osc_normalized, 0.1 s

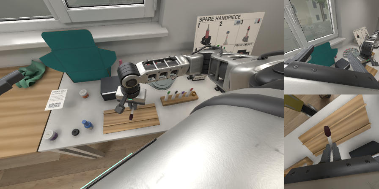R 322 -131 71, 0 0 -100, 66 75 0, 9. L 423 129 380, 54 -84 -7, -79 -48 -38, 110. Base. Head -33 56. Camera 100 -38 526, 47 -30 -83, -54 -84 0

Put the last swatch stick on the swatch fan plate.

[0.029, -0.104, 0.004, 0.009, -0.005, -0.248, 1.00, 0.000, 0.000, 0.000, 0.000, 0.000, 0.000, -1.00, 0.000, 0.000, 0.000, 0.000, 0.000]
